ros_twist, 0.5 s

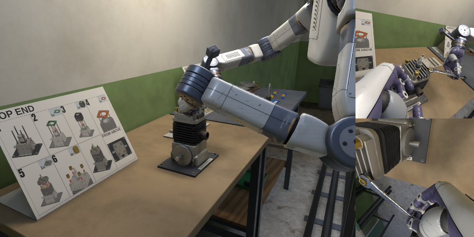R 381 -86 205, -66 75 -6, 12 2 -99, 0, tips 15 39 124, 23 55 125, 6 54 125, -10 43 56, -22 42 51. L 411 161 251, -41 -71 -57, -86 50 0, 17, tips 17 -24 107, 17 -70 108, 6 -44 74, -10 -40 66, -22 -39 60. Base. Camera 269 975 469, 26 -92 -29, -96 -28 0

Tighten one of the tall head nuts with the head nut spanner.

right_twist: {linear: {x: -0.024, y: 0.027, z: -0.001}, angular: {x: 0.00, y: 0.00, z: -0.32}}
right_gripper: {position: 0.000}
right_thumb: {thumb_x: 0.000, thumb_y: 0.000, thumb_z: 0.000}
right_index: {index_x: 0.000, index_y: 0.000, index_z: 0.000}
right_middle: {middle_x: 0.000, middle_y: 0.000, middle_z: 0.000}
right_ring: {ring_x: 0.000, ring_y: 0.000, ring_z: 0.000}
right_little: {little_x: 0.000, little_y: 0.000, little_z: 0.000}
left_twist: {linear: {x: 0.000, y: 0.000, z: 0.000}, angular: {x: 0.00, y: 0.00, z: 0.00}}
left_gripper: {position: 0.017}
left_thumb: {thumb_x: 0.000, thumb_y: 0.000, thumb_z: 0.000}
left_index: {index_x: 0.000, index_y: 0.000, index_z: 0.000}
left_middle: {middle_x: 0.000, middle_y: 0.000, middle_z: 0.000}
left_ring: {ring_x: 0.000, ring_y: 0.000, ring_z: 0.000}
left_little: {little_x: 0.000, little_y: 0.000, little_z: 0.000}
cmd_vel: {linear: {x: 0.000, y: 0.000}, angular: {z: 0.000}}
